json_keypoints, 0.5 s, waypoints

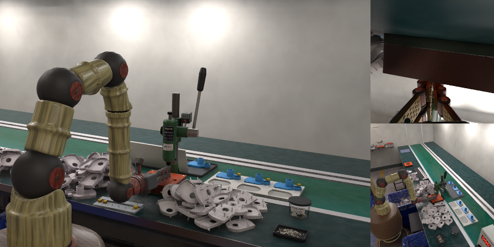R 685 -15 77, 100 -8 -3, 8 98 -17, 1. Base. Camera -725 -763 596, 89 42 -20, 43 -90 3
{"arm": {"points": [565.5, -4.8, 80.9, 684.2, -25.0, 78.7, 685.8, -4.6, 75.3]}, "base": [0.0, 0.0, 0.000]}

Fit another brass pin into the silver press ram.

{"arm": {"points": [565.0, -4.7, 80.4, 683.3, -31.4, 80.2, 685.9, 2.0, 74.5]}, "base": [-0.2, 0.1, 0.000]}
